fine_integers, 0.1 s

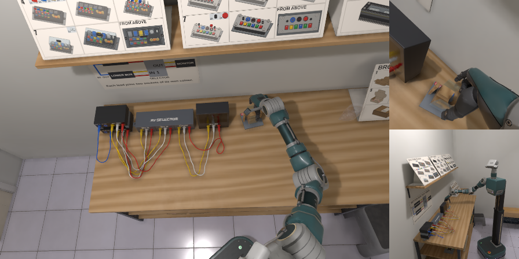R 561 -547 100, 1 6 -100, 90 -43 -1, 58, tips 15 -3 125, 15 96 126, 7 44 74, -10 40 66, -21 39 59. Base. Camera 179 -14 1276, 38 -19 -91, -62 -78 -10
56143,-54736,9966,-26203,-16542,-653,5808,1527,-304,12473,1522,9616,12581,669,4392,7364,-1016,4021,6610,-2124,3925,5921,0,0,0

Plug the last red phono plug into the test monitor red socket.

56155,-54777,8347,-26191,-16535,-647,5797,1515,-317,12471,1553,9568,12504,669,4392,7374,-1019,4006,6526,-2089,3941,5861,-1,5,-1
